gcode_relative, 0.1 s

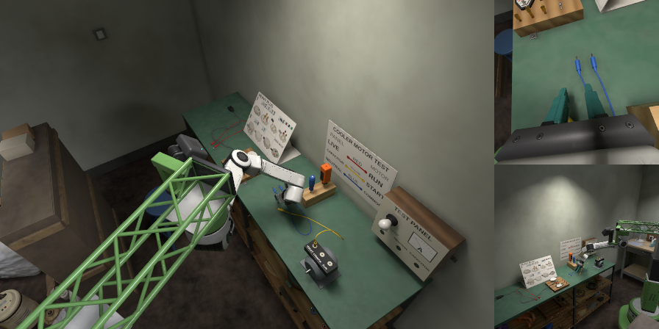R 869 54 55, 35 54 -77, 84 -54 -1, 32. Base. Camera 25 -433 1336, 54 44 -72, 54 -84 -10

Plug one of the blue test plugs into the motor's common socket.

G91 G1 X12.2 Y15.6 Z1.3
